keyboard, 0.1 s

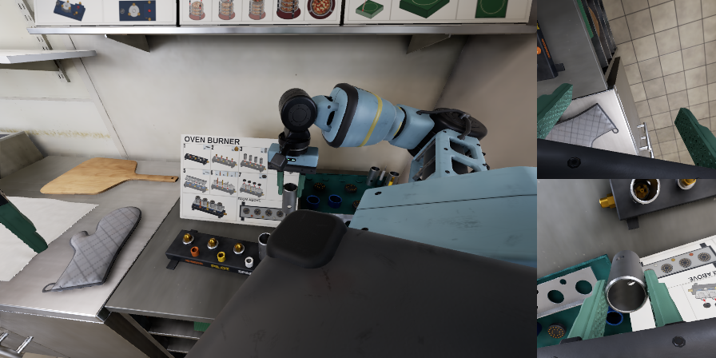R 57 324 395, 0 100 0, -98 0 22, 38. L -314 197 95, 0 100 0, -57 0 -82, 110. Base. Head -55 36. Camera 537, 0 59 81, 100 0 0

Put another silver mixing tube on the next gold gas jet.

R> a25 f4 s10 x38
